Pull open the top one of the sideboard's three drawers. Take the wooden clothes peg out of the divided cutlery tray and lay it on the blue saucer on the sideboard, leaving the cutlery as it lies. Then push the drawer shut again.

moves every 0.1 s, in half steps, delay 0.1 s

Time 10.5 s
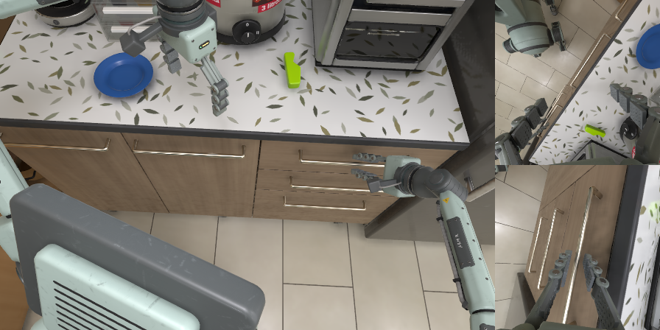C564 R576687342468576557503441581025e577618227 L479619345500600500432500574116e398578328

R497506504
hold
R500500500
hold
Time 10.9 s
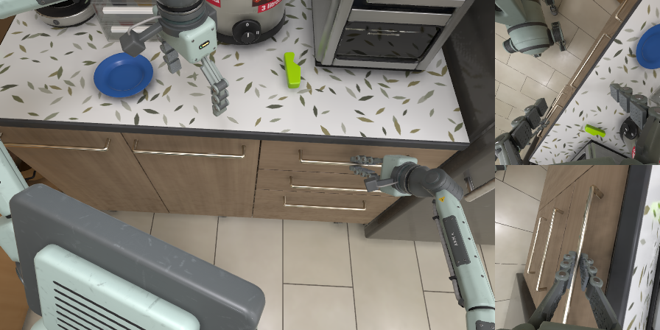C564 R575688343468576557503441581010e577619228 L479619345500600500432500574116e398578328

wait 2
R500500498
R499500494
R499500486
R499502473
R499502453
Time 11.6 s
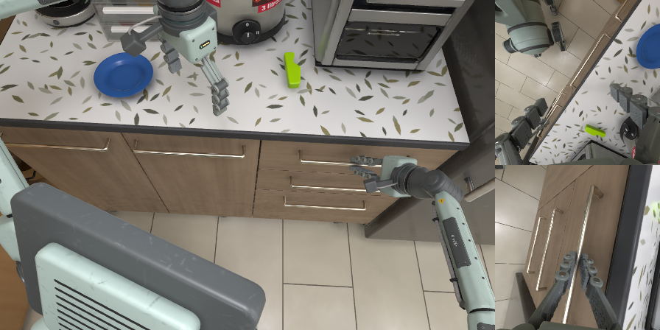C564 R575688342468575558503440580010e577619227 L479619345500600500432500574116e398578328

R498502436
R498502424
R497502416
R497502410
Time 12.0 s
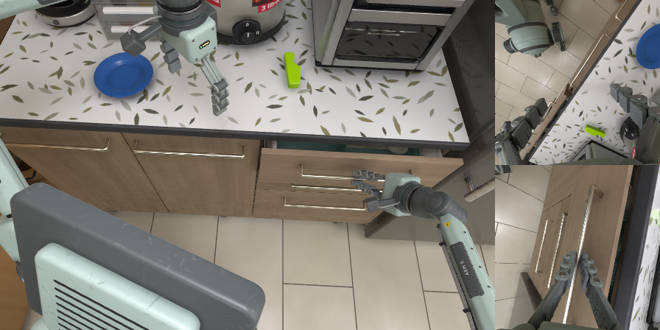C564 R574688331469575558503440580010e580616217 L479619345500600500432500574116e398578328

R497502410e508482424
R497502410e506488424
R498502412e507506418
R498502410e505514418
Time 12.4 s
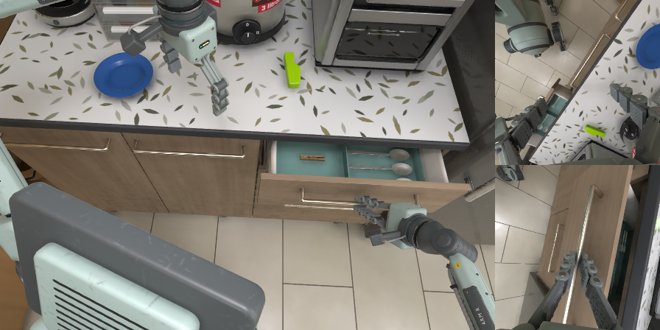C564 R574688313469575558503440580010e582613200 L479619345500600500432500574116e398577328

R498502410e502518415
R498502412e498522412
R498502412e495530416
R498502412e490534411
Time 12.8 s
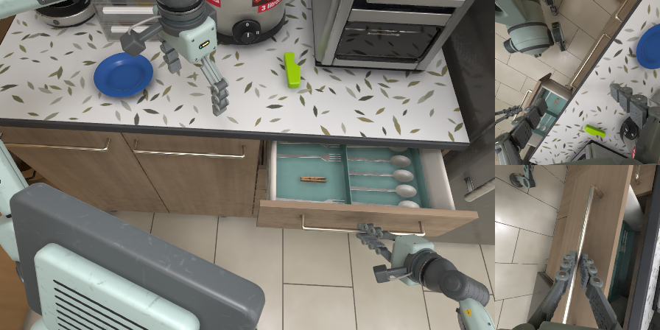C564 R573688296469575558503440580010e582616182 L479619345500600500432500574116e398578328

R498502412
R499502416
R500502425e481534429
R500502435e481534439
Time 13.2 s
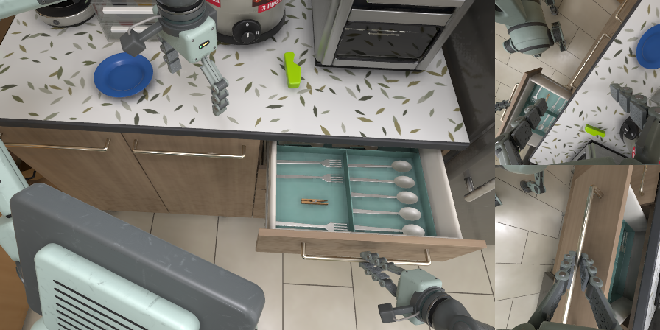C564 R572688280469575558503440580010e580622164 L479619345500600500432500574116e398578328

R500502447
R501502460
R501502472
R503502482
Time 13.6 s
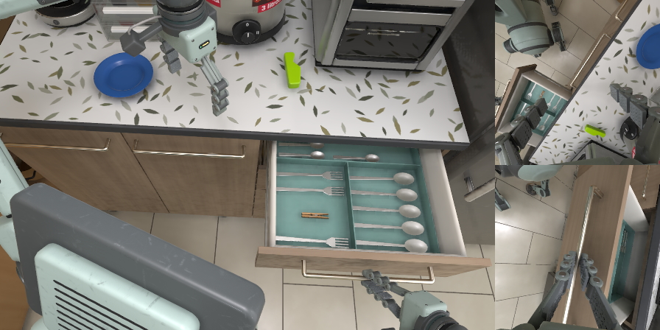C564 R572688272469575558503440580010e576628154 L479619345500600500432500574116e398578328

R502502488
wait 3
L498498500
L493498503500498500500
L487496504502494498500
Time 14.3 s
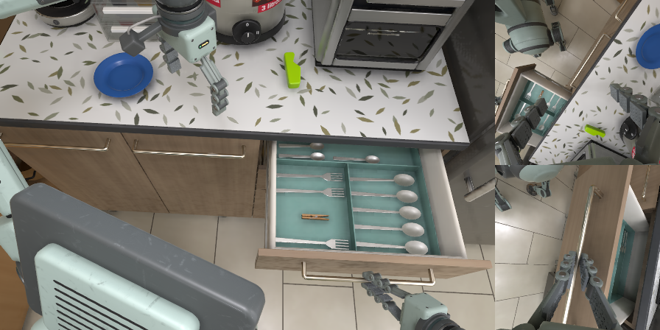C564 R572688271468575558503440580010e576628153 L479619345500600500432500573116e398578328

L482496507502492498500
L478494508502492498500e478502490
L474494509503492496500e472500487
L468494510503490496500e468506488
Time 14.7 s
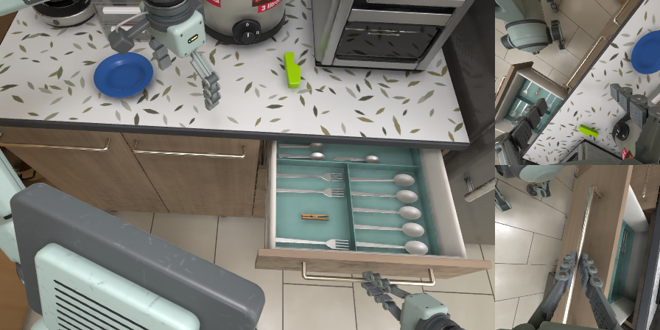C564 R572688271468575558503440580010e576628153 L475618347502600502428500569116e395579327

L463496511503486496500e465510489
L461496513505486497500e464512487
L457496512505486497500e462514487
L455498512503484494500e458520486
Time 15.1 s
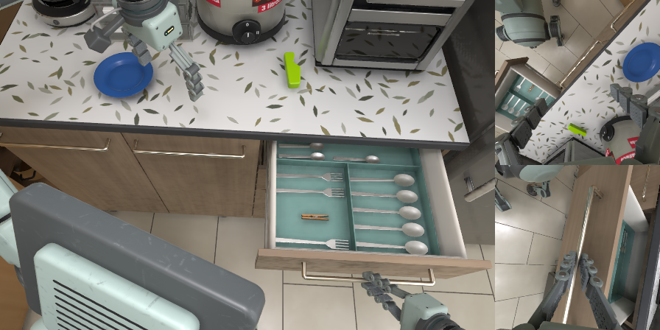C564 R572688271468575558503440580010e576628153 L466617350505600505422501562116e387581324

L453502514501482494500e456524486
L451504513501484494500e456526486
L451506511501484494500e454530487
L452510507499482494500e453534489
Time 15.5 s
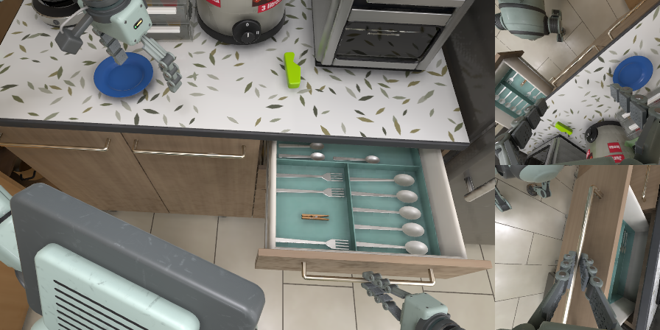C564 R572688271468575558503440580010e576628153 L456618353510599506414505551116e376586321

L452516507500482492500e455540490
L456520506500484492500e457544490
L461522503498486491500e463546493
L467524502498486491500e466548498
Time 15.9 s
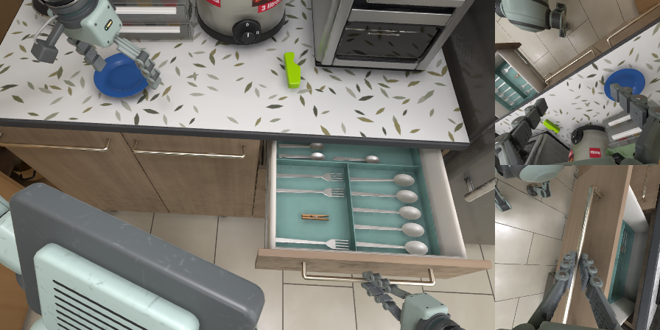C564 R572688271468575558503440580010e576628153 L445622355516598507409512540116e366596319

L471528501498488491500e469552500
L478530498497490493500e475554503
L486530497495492493500e480556508
L495532495496492491500e486556512
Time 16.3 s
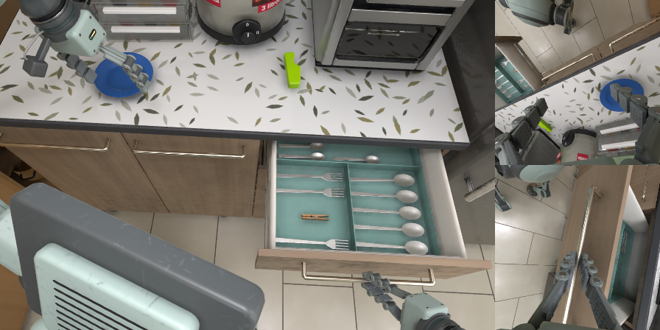C564 R572688271468575558503440580010e576628153 L440629355523597506407520531116e359608319

L501532494498494491500e489556514
L508530491499498494500e496554520
L514528488499500494500e505552525
L520526490499500494500e511550528
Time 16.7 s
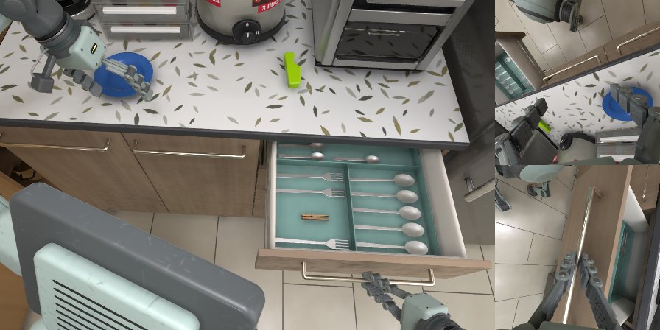C564 R572688271468575558503440580010e576628153 L440636354529595505408527528116e356621322

L527522487e515544531
L532518484503504496500e522540535
L535512484505504497500e526536537
L538508483505504497500e528526536
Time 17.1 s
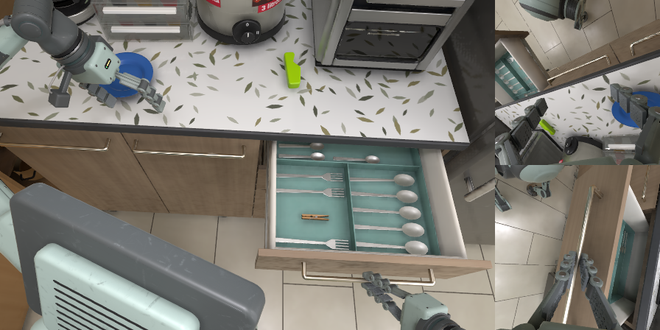C564 R572688271468575558503440580010e576628153 L447640351533594506409530529116e359631328

L538506481507506497500e530520536
L538504481509506498500e531514532
L539498479510508500500
L542496471510512500500
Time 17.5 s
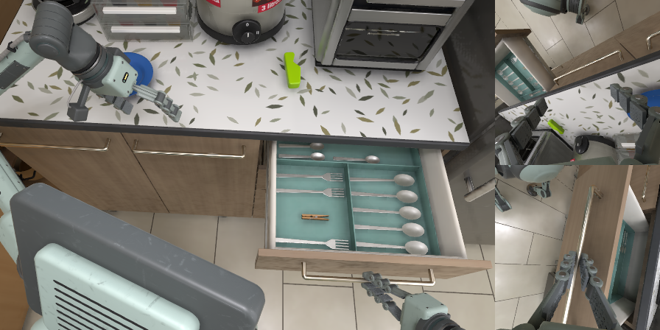C564 R572688271468575558503440580010e576628153 L455642347535593510411529535116e366636336

Re497500495 L550494461510520502500e546490537
Re497500495 L557494444509534504500e555476541
L561494426509546508500e566466541
L557496415508552512500e574454538
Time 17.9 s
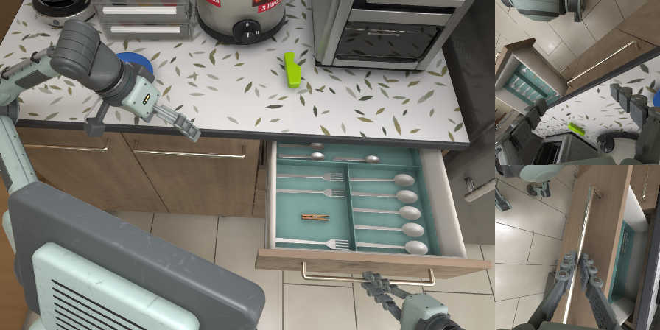C564 R572688271468575558503440580010e576628153 L467641336534593510419524554116e377634345

L547496413508554514500e570446529
L534500419507550516500e569446521
L522502425507546518500e563444514
L515504432509542518500e558442507
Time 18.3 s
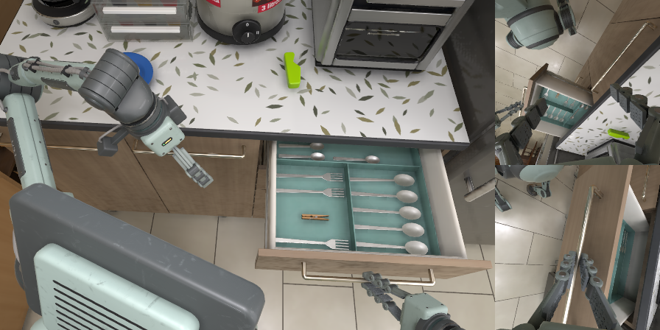C564 R572688271468575558503440580010e576628153 L476641318525597505444510582116e393622352

L508506436509538516500e551444499
L503508442507534518500e546446494
L500506447505532517500e544450492
L499504451503532517500e540458493
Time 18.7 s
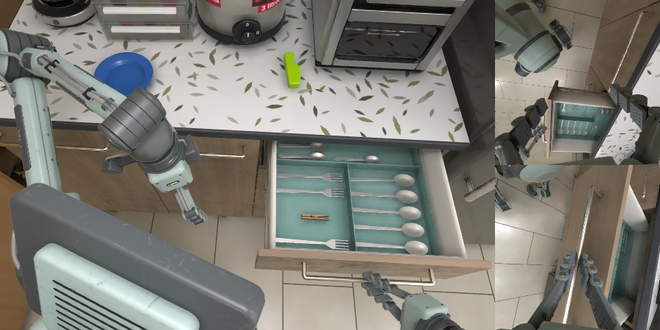C564 R572688271468575558503440580010e576628153 L477642305513599507469498595116e405609352

L496506455499530514500e537464489
L496506458497526514500e532472492
L496504465498524512500e530474491
L496502469498520512500e526478493
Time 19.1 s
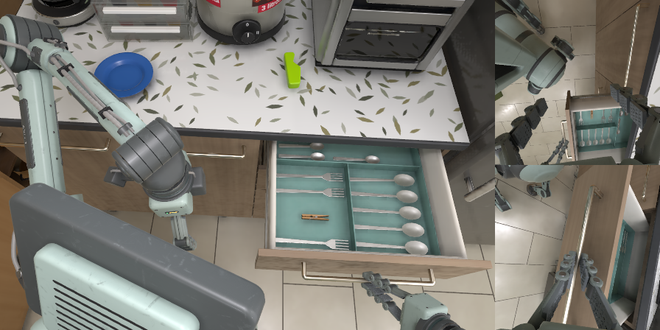C564 R572688271468575558503440580010e576628153 L477643295503600505491495599116e414601350

L495502473496516509500e521484494
L498502479497512506500e515490495
L498502487499508504500e509492496
L500500492500506502500
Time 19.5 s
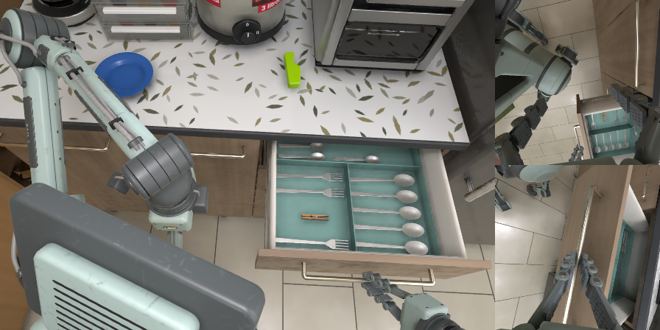C564 R572688271468575558503440580010e576628153 L476644290497600504503496600116e419597349

hold
hold
hold
R503502493 L509502504500500500460
R503502496 L523506508500500500460
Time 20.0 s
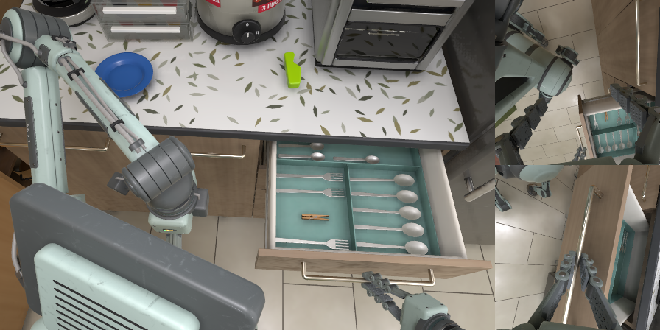C564 R572688271468575558503440580010e576628153 L476644290497600503505497600116e420596348

R504502499 L544510514500500500460
R504502501 L561512520498500498460
L580516527498500498460
L594520532499500496460e555506500
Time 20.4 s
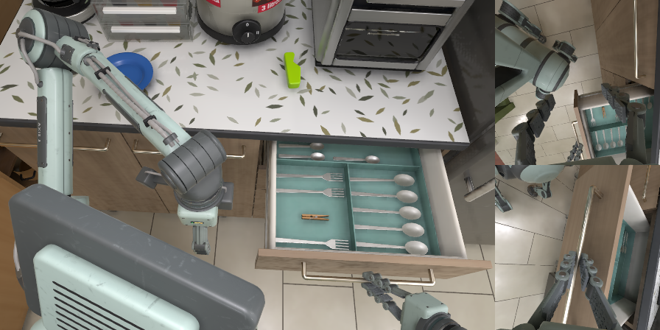C564 R572688271468576557503441580010e576628153 L487646293498600502505498600084e426597349

L602522533499500496462e557506499
L603522536499500496500e562510497
L605522538501500494500
L605522536501500494500
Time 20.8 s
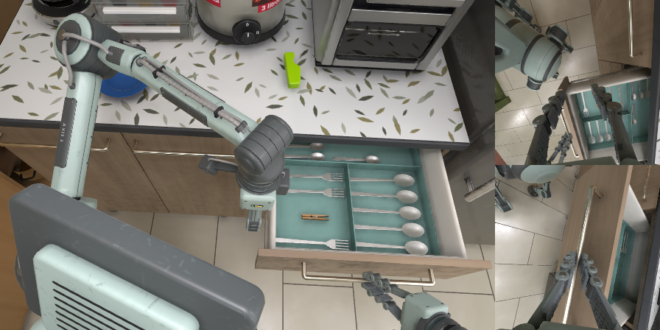C564 R572688271468576557503441581010e576628154 L509651301499600501505499600049e439599349

L604524534499500494500
L601528535e559516489
L597540534499500494500e557520488
L590552529e552528491
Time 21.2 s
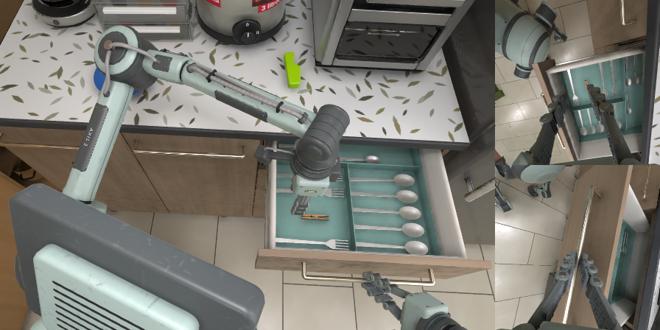C564 R572688271468576557503441581010e576628154 L531657309502600500505499600040e453603348

L574568526499498494500e545536496
L559578519e535540500
L540584514501500494500e524540502
L527586509e513540507
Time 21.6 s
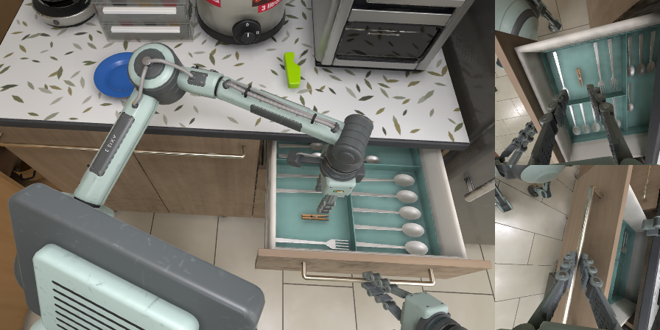C564 R572688271468576557503441581010e576628154 L547672314504600500504500600040e464611346

L513578505499500496500e509536508
L506564501
L502544500
L502528500
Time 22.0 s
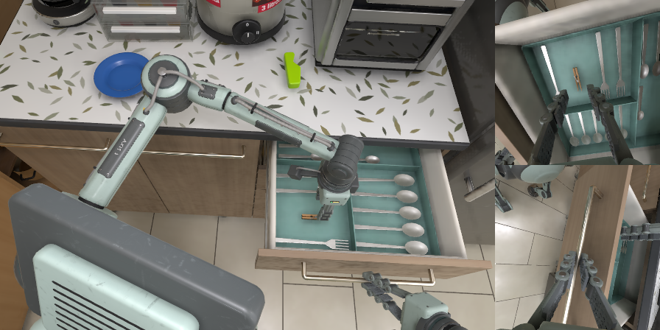C564 R572688271468576557503441581010e576628154 L549688315506600499504501600040e467619347

L500514500
hold
hold
L500510500500500500492
L498526502
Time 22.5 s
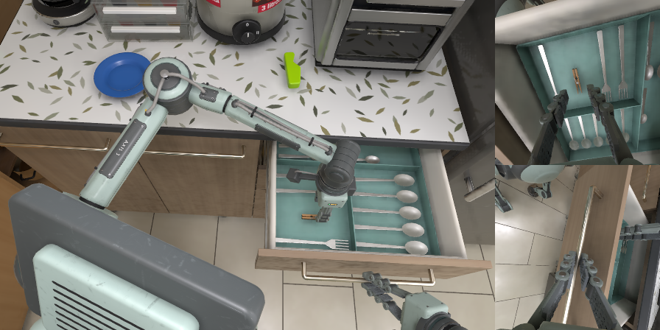C564 R572688271468576557503441581010e576628154 L549691315506600499504501600040e467621348

L497546504
L497560504500502500500
L497554504
L498540502e500512502
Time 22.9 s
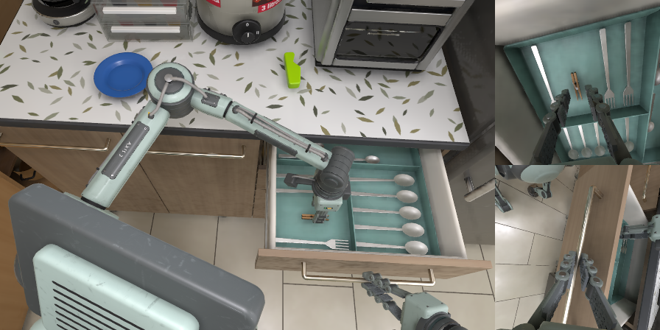C564 R572688271468576557503441581010e576628154 L549700315506600499505500600032e467626349

L500526500
L500516500
hold
L500502500
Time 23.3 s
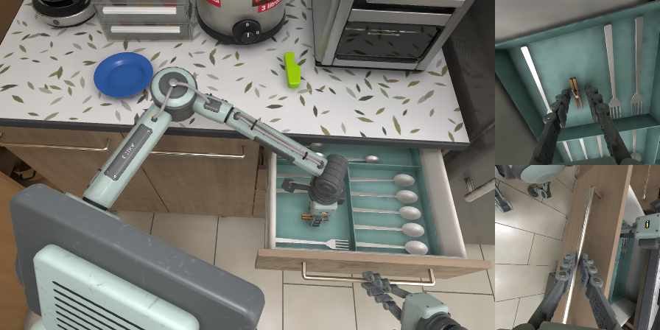C564 R572688271468576557503441581010e576628154 L548706316506600499505500600032e468628349

L500500500500500500468
hold
hold
L502500500
hold
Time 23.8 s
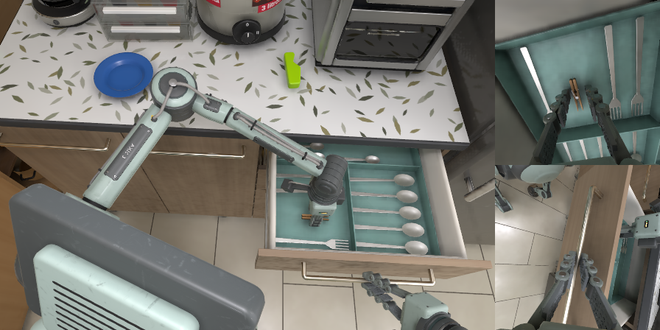C564 R572688271468576557503441581010e576628154 L548707316506600499505500600030e468628349

hold
hold
hold
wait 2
L500490500
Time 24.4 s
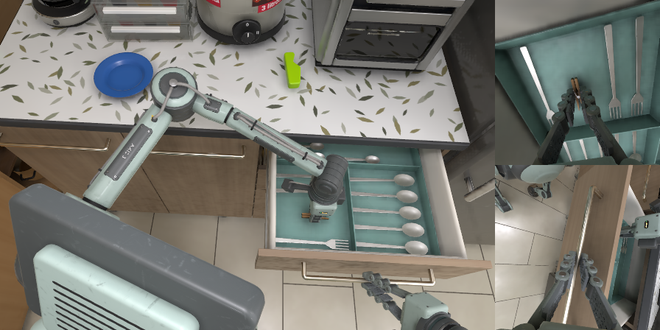C564 R572688271468576557503441581010e576628154 L548706316506600499505500600011e468628349

L500474500
L500452500
L500434500500498500500
L495412505500496498500e486454497
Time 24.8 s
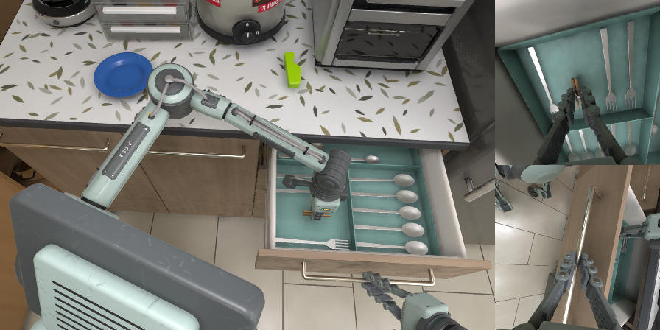C564 R572688271468576557503441581010e576628154 L548699315507600499505500600011e467626349

L490398508500492498500e478446498
L488392508500490498500e476446496
L486394508500490500500
L484394511500488500500
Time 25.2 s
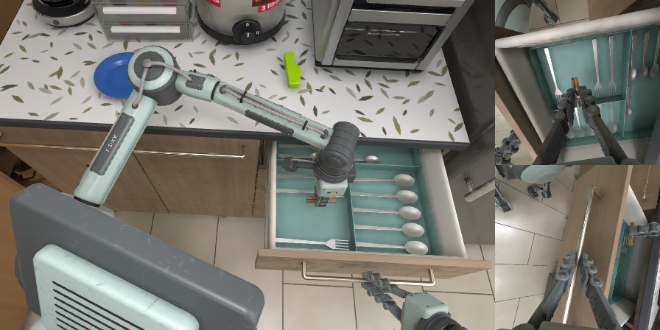C564 R572688271467576557503441581010e576628154 L546676317509600500499500600011e462615349

L479396516500488498500
L465402524500488498500e460456499
L449414531500488498500e444462504
L433436542500488498500e428478513
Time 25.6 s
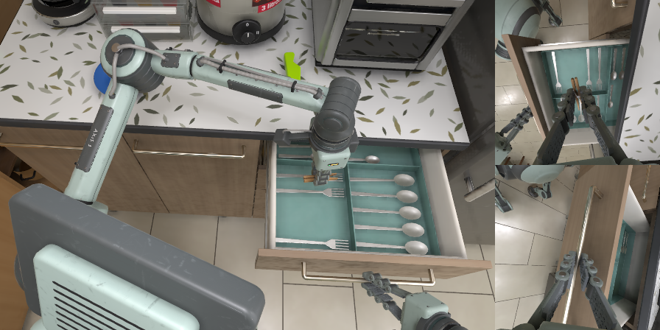C564 R572688271467576557503441581010e576628154 L539653321510599501489500599011e455605348

L421456550500488500500
L412476555500488500500
L408494556502490500500
L408504558502490500500e402520514
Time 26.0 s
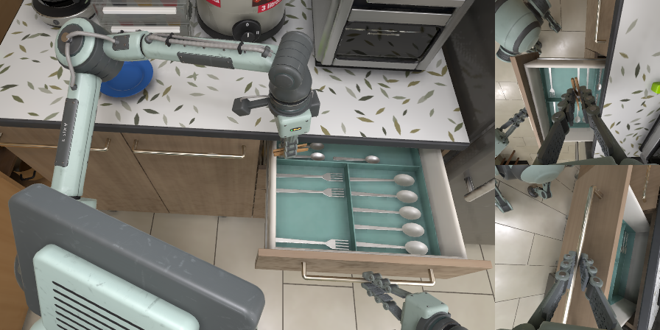C564 R572688271467576557503441581010e576628154 L521645332512599503480500598011e437604352

L408508558500490500500
L406510558500492500500
L408510558500492500500
L408510558500490500500
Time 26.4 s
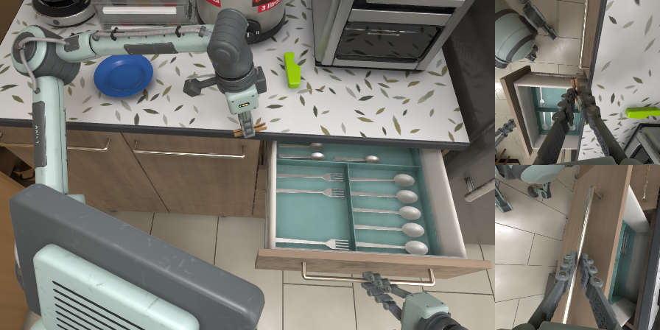C564 R572688271467576557503441581010e576628154 L500646345513599504474500596011e414610354

L407510560502490500500e411536487
L408510558502492500500
L406508558500492500500
L406510558500490500500
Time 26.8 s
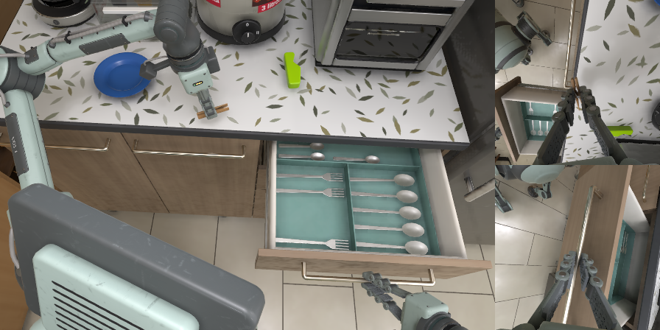C564 R572688271467576557503441581010e576628154 L479648358514599505467500594011e394619352

L408510558502490500500
L408508558502490500500
L408508558500492500500
L408508558500492500500
